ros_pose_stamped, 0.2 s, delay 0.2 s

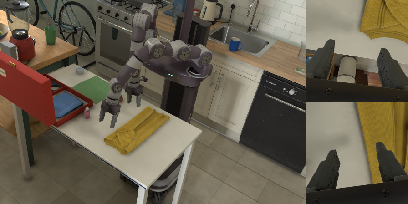R 306 -64 897, -1 11 -99, 0 99 11, 60. L 571 -41 913, 25 -1 -97, 0 100 -1, 70. Base. Camera 1601 858 2048, -70 -42 -58, -59 80 12
right_pose: {position: {x: 0.3062, y: -0.0644, z: 0.8965}, orientation: {x: 0.002, y: -0.999, z: -0.053, w: 0.005}}
right_gripper: {position: 0.0602}
left_pose: {position: {x: 0.5705, y: -0.0412, z: 0.9131}, orientation: {x: -0.001, y: 0.992, z: -0.004, w: 0.127}}
left_gripper: {position: 0.0697}
base: {forward: 0.0000, left: 0.0000, turn_left: 0.000}

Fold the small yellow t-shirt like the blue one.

right_pose: {position: {x: 0.3186, y: -0.0742, z: 0.8986}, orientation: {x: 0.036, y: -0.998, z: -0.044, w: 0.005}}
right_gripper: {position: 0.0642}
left_pose: {position: {x: 0.5690, y: -0.0202, z: 0.9147}, orientation: {x: 0.044, y: 0.993, z: 0.001, w: 0.114}}
base: {forward: -0.0001, left: 0.0000, turn_left: 0.000}
